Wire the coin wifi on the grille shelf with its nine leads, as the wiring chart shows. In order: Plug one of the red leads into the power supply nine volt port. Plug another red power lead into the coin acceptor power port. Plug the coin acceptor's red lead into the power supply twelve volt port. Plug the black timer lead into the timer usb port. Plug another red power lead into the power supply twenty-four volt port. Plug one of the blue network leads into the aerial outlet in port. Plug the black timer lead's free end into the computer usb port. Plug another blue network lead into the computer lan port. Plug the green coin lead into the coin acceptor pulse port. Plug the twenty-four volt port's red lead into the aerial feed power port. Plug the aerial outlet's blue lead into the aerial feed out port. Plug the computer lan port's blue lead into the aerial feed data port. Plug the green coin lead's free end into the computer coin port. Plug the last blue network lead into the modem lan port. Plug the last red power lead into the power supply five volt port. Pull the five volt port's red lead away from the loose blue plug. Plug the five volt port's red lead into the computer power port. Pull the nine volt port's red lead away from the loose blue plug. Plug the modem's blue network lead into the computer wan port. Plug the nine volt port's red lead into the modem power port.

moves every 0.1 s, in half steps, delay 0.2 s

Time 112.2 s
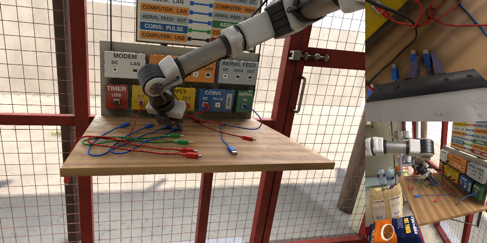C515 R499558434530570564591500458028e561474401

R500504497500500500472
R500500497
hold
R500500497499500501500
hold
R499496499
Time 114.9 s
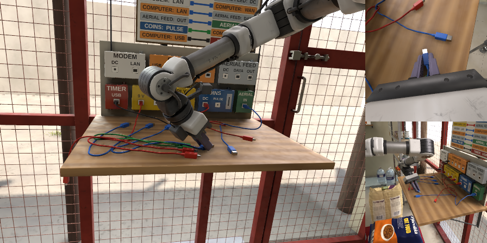C515 R520558396557571541558500419014e561474401

hold
hold
hold
hold
hold
R497490500
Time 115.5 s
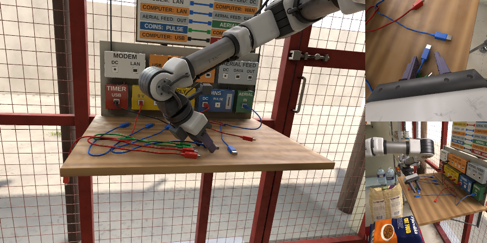C515 R520558396557571541558500419044e561474401

R494474497
R483456502498496504500
R467438514492488512500e503424497
R445434528485478519500e516416497
R424440541479466522500
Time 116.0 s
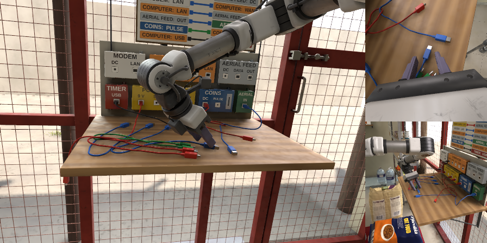C515 R519553396556572541559500419044e561471401

R410462552484456518500
R399486556495446507500
R410508562509448495500
R440522573523458487500e450514499
R465526572527470489500e465522500
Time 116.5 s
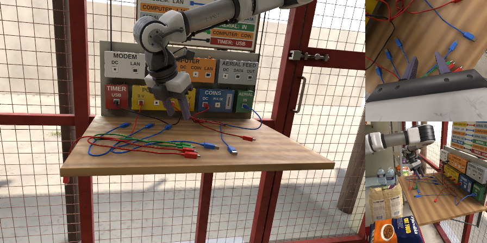C515 R498541407530584545583500444044e561457400

R482520554523480493500
R491512532514488495500
R496506514
hold
hold
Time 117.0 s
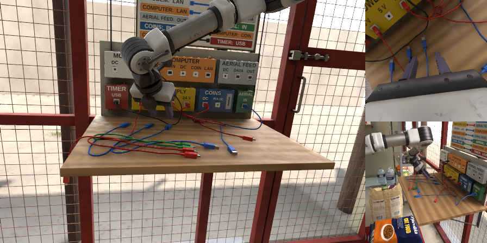C515 R488545423523571566594500467044e552460399

hold
hold
R506510516501500499484
R511520536
R516528556500498500500
R518534565
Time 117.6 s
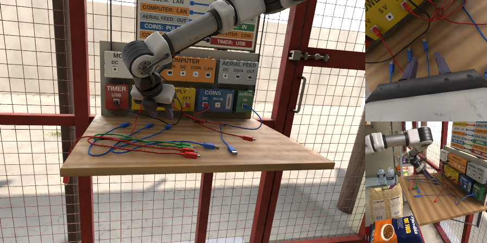C515 R489547425524570567594500467044e552461399

R517538555
R512542537501498501500
R505536520
R501526507
R499514499
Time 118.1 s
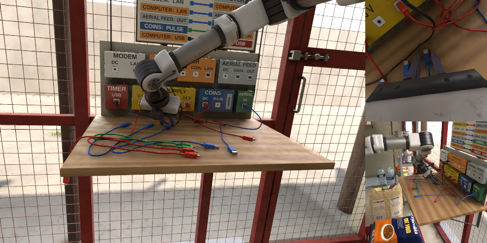C515 R493557439522570567595500468028e555466400

hold
hold
R499504496497500500472
R496500493
hold
R497500494
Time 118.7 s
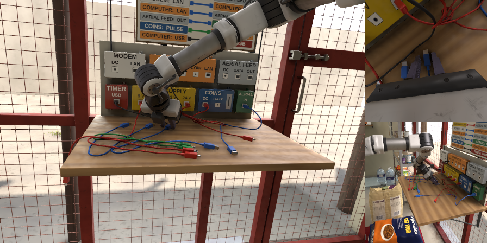C515 R493558439523570568595500469028e555468400

hold
R500498497
R496486487
R491472475
R488454465
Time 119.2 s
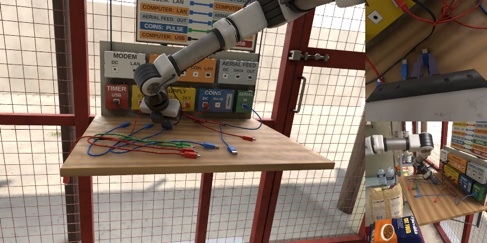C515 R492558438522571567595500469014e555468400

R488440463497498500500
R494416476491494502500
R500396492486490505500
R504386502481488506500
R510386508483488505500
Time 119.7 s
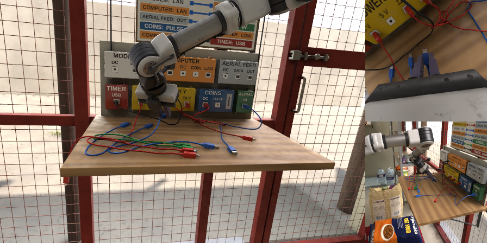C515 R490544430520573566596500471014e557459400

R529394520484486503500
R549408534486482502500e601474481
R572432550491480502500e612492477
R590460561496482501500e608492470
R596480564500482500500e601496465
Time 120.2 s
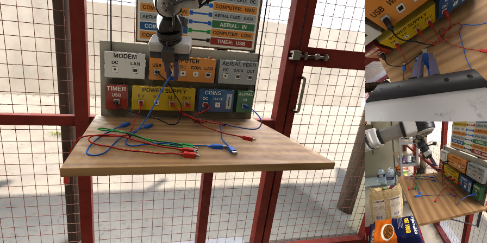C515 R496516433509583555599500484014e578443395

R597492566503482500500
R597498569513478499500
R590498570523474501500
R558508558532474503500
R522518548534478505500
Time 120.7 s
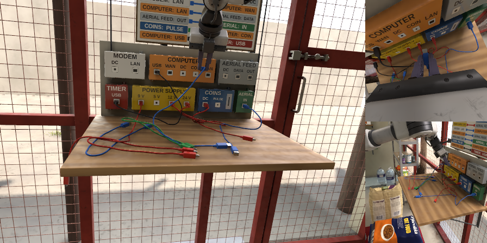C515 R521510451499582557600500502014e605443386

R498526537524486503500
R493526528
R496516514
R498506504
hold
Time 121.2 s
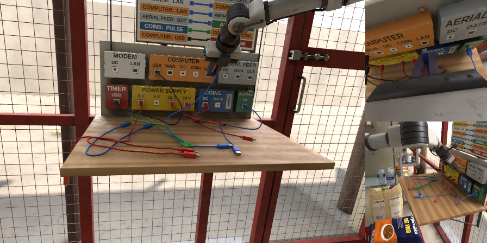C515 R528515463487568572598500519014e615452382

hold
hold
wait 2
R500500508
R499500520
R499502523
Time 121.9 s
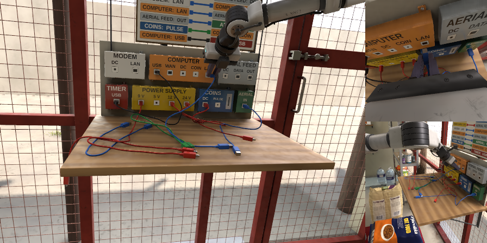C515 R528515464487568572598500518014e614452383

R499502520
R496500520
R496498520
R496498514
hold
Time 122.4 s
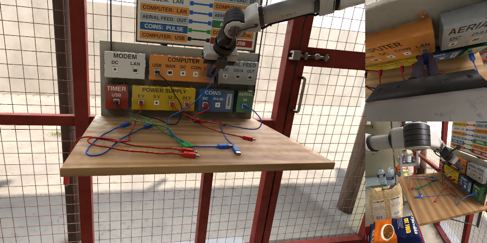C515 R527516469487568572598500518014e612454384

hold
R498498510
R498498515e493496504
R496498520
R496498522
hold
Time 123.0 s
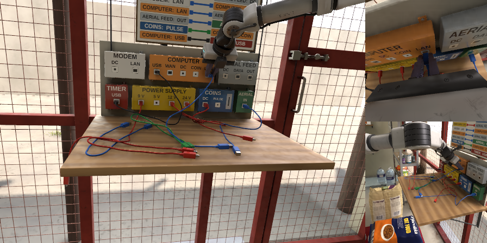C515 R527516470487569571598500518014e611453385

hold
R498498507
R499498499
R500498497
hold
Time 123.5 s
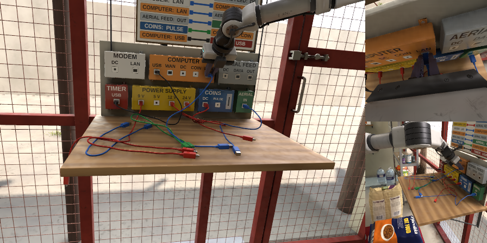C515 R527516471487569571598500518014e610453386

hold
R500498497501500501530
hold
hold
hold
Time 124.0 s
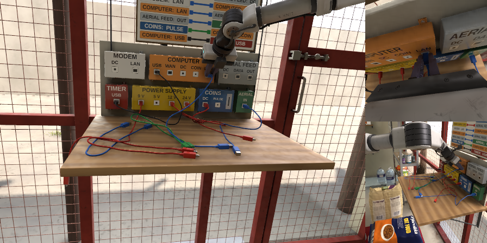C515 R527516471487568572598500518014e611453385

hold
hold
R500492494
R504476483
R504466472492488497500
R502464463478470493500
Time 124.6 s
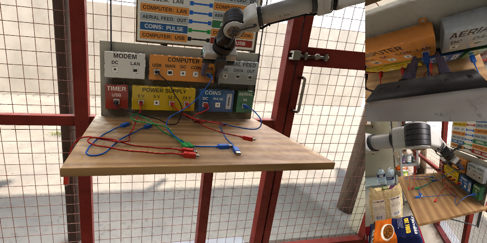C515 R527515471486568572598500518044e611453385

R499476466467454487500
R495494477464444481500e496486498
R494508481464440478500e485516516
R490516474463432474500e472530528
R488518463468424470500e457528536
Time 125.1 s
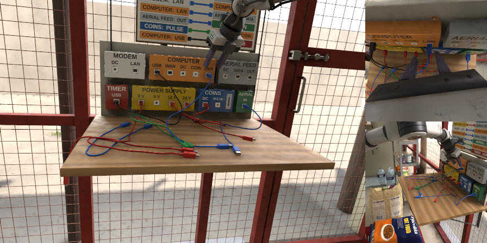C515 R527509462475583550588498547044e614444381

R483524448476420468500e457524533
R478528437484416471500e462518526
R470534425493414477500
R463538415498412483500
R458542406501410489500
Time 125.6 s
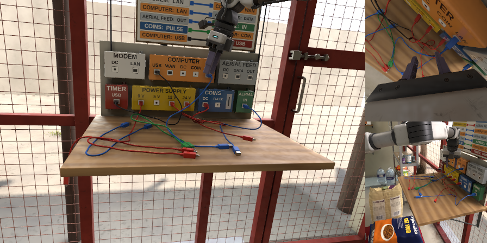C515 R523514451480598508536500593044e605450388

R453546400500410494500
R453548400500412500500
R455546403497412506500
R459546410492412510500
R463546420485412513500
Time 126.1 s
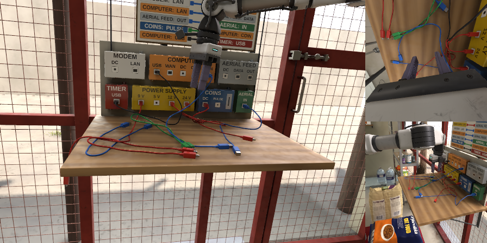C515 R512526425488599494454500589044e601456391

R472544433478416514500
R480542445470418514500
R491540460458422511500
R500536470453426505500
R505532479453432499500
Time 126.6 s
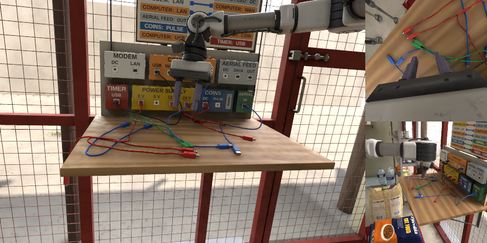C515 R503538405491594468404500528044e594472395

R507528483458440495500
R506520489468454494500e422514509
R506512495481470493500e442492507
R503504497492486497500e473490503
hold
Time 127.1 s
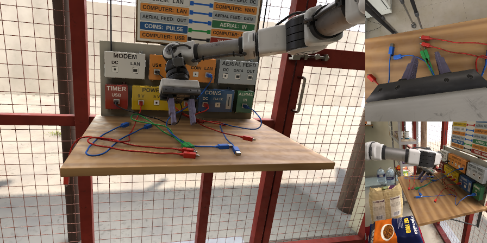C515 R504545400520574435404500471044e573483399

hold
hold
hold
R504506502505496490479e481480503
R508514503510490478500e454462506
R512520505516484464500e428448503
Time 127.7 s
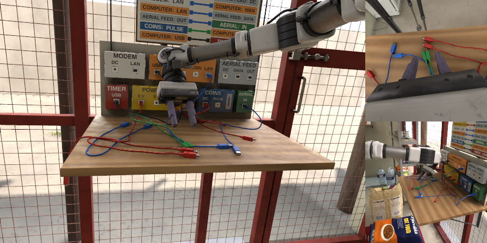C515 R504546399525571434406500465044e569482400

R517522507519482456500e415462499
R517524507520484460500
R514530506517486468500
R508528503511492482500
R503526500505496493500
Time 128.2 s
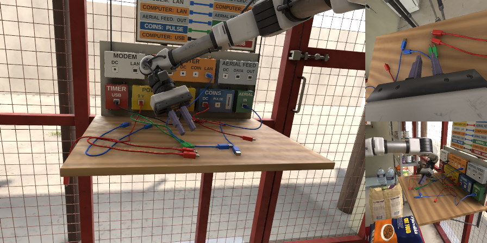C515 R508551401554567449417533456023e552474400

R500516500
R497510497499500501500
R493510495495500510500
R488510492492500518500
R482512486486500526500
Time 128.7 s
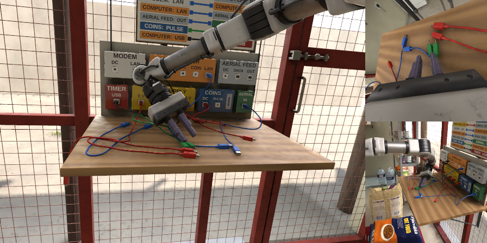C515 R508555401561564454422542454022e547476399

R483512481481500533500
R494512481480502534500
R508510485483502532500
R515510484486500526500
R516510482489500518500
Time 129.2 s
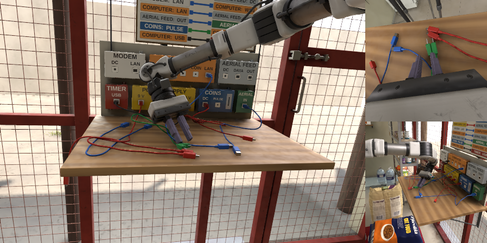C515 R506557399545570444415516451022e555479400

R514510485495500510500
R512510486
R509512492
R506514495
R504514496499500499500
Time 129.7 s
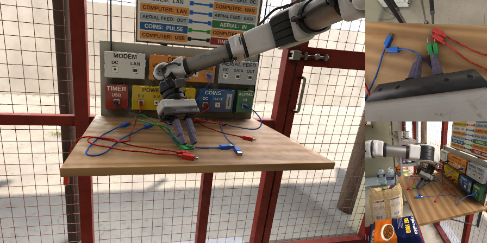C515 R509558396535571439413500450023e565480400

hold
hold
hold
R506500495
R509488495
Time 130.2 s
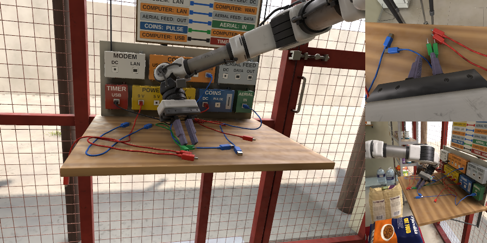C515 R509558396535571438413499450023e565481400

R509476495
R506472497
R503482500
hold
hold
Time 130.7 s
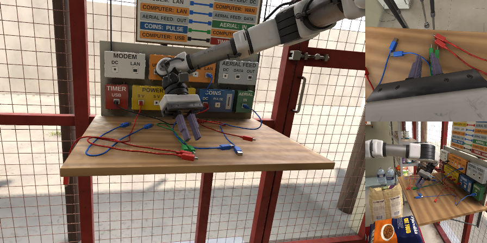C515 R511553395535571439413500450023e568478400

hold
hold
hold
R508502485500514500500
R517506471500526500500e550496495
R518512473499526501500
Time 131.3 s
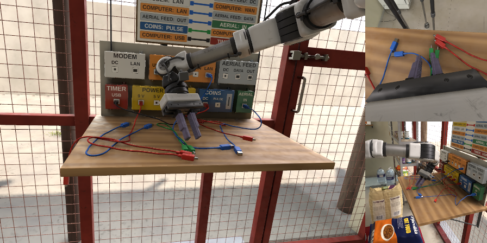C515 R511553394535571439413500451023e568478400

R511518482499518501500
R506516492500508500500
R507506499
R513504499
R518504500
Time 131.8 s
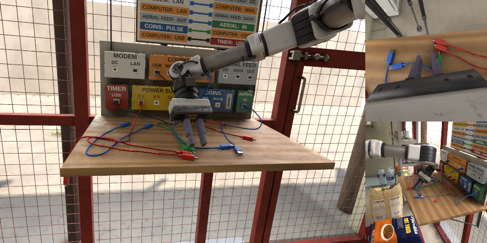C515 R514556389524571434406500466023e578478399

R521504500
R521504500
R516504499
R508502500
R506494500
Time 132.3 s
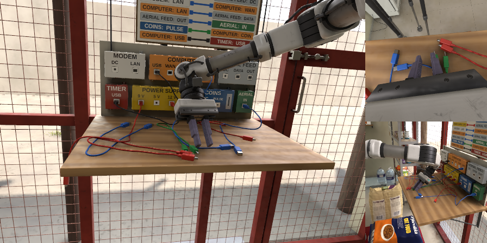C515 R518556389523571433406499466023e581478399

R499486501
R478484509
R463488512
R470494508
hold
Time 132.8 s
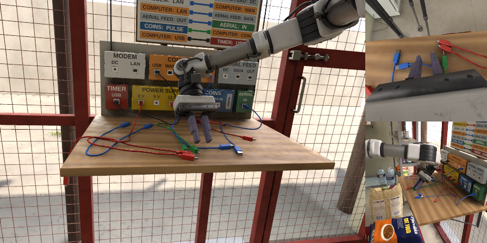C515 R516553391524571434406500466023e581477399

hold
hold
hold
R499516496
R496530493
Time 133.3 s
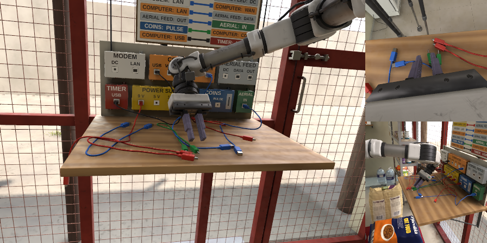C515 R513553391524571434406500466023e577477399

R497532494
R500526497
R501522499
hold
hold
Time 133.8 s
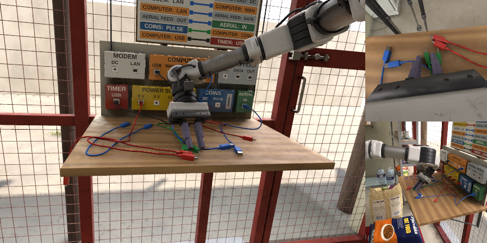C515 R513558390524571433406500466023e576481399

R497504500501500501477
R494500500
hold
hold
hold
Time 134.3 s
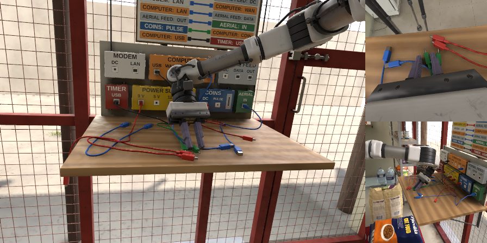C515 R512558390524571434406500466019e576481399

R499496501
R499480501500502500500
R500456503501506501500
R502428511505514506500e540452496
R505406523509526510500e564436491
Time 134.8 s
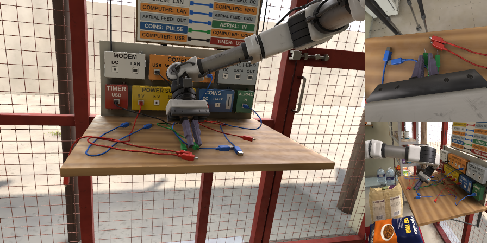C515 R512556390523571434406500467011e576480399

R508396539518544516500e596426475
R510392550526560520500
R513388559530568519500
R516392566532574514500
R522402575531580510500
